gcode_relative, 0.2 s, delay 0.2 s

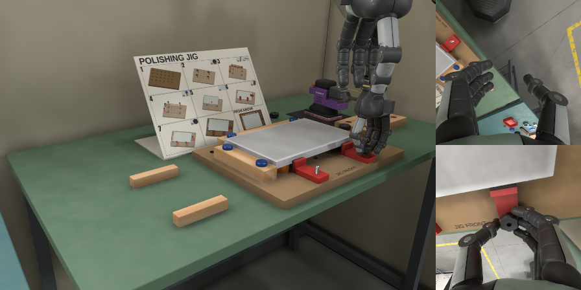R 294 -71 59, -1 3 -100, -71 -71 -1, 26, tips 0 -21 145, 23 15 146, 0 22 147, -23 16 146. L 381 333 304, 0 0 -100, -19 98 0, 54, tips 0 37 145, 23 -35 146, 0 -35 146, -23 -35 146. Base. Camera 475 886 405, 20 -91 -36, -98 -22 0

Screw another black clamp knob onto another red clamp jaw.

T1 G91 G1 X-2.9 Y-2.1 Z0.8 A-0.3 B0.2 C-0.1 S26.6
T1 M100 (thumb) 0.0 -2.9 0.3
T1 M100 (index) 0.0 1.3 0.1
T1 M100 (middle) 0.0 3.8 1.0
T1 M100 (ring) 0.0 1.6 -0.1
T2 G91 G1 X0.2 Y0.5 Z-0.2 A0.0 B0.0 C0.0 S54.4
